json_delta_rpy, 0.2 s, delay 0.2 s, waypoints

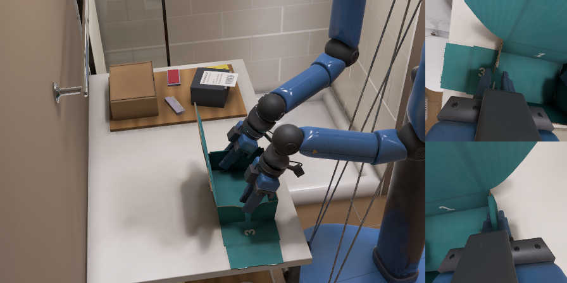R 488 -86 883, 58 -10 -81, -17 -98 0, 13. L 494 127 921, 43 -6 -90, -17 -99 -1, 26. Base. Camera 867 1162 2057, -20 -74 -64, -96 29 -3

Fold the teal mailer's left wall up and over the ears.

{"right": {"position": {"x": 0.1, "y": 0.6, "z": -2.5}, "rotation": {"roll": 0.4, "pitch": 0.1, "yaw": -0.3}, "grip": 0.00}, "left": {"position": {"x": 29.8, "y": 62.9, "z": 48.0}, "rotation": {"roll": -1.3, "pitch": -6.3, "yaw": -0.5}, "grip": 0.15}, "base": {"forward": 0.7, "left": -0.2, "turn_left": 0.0}}
